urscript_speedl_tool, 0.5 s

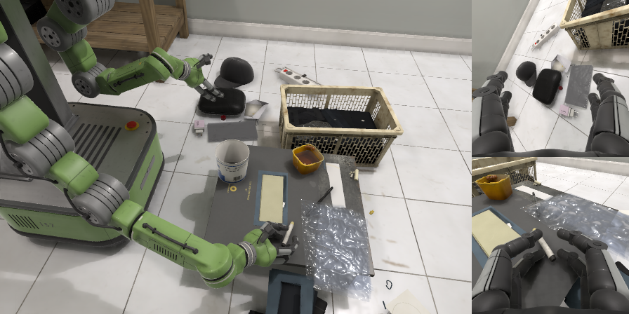R 152 787 425, 74 44 51, 57 0 -82, 21, tips 18 -19 147, 18 18 146, -18 18 146, -18 -18 147. L -80 624 971, 52 57 63, 29 58 -76, 126, tips 18 74 147, 18 -74 147, -18 -74 147, -18 74 147. Camera 961, 1 73 68, 100 -1 0

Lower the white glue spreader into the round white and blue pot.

speedl(in_tool([-0.004, 0.001, 0.005, 0.00, -0.03, 0.00]), a=5) # right
rq_move(230) # right
set_thumb([0.000, 0.002, -0.001]) # right
set_index([0.000, 0.001, 0.000]) # right
set_middle([0.000, -0.001, 0.000]) # right
set_ring([0.000, 0.001, 0.000]) # right
speedl(in_tool([0.000, 0.000, 0.000, 0.00, 0.00, 0.00]), a=5) # left
rq_move(0) # left
set_thumb([0.000, 0.000, 0.000]) # left
set_index([0.000, 0.000, 0.000]) # left
set_middle([0.000, 0.000, 0.000]) # left
set_ring([0.000, 0.000, 0.000]) # left
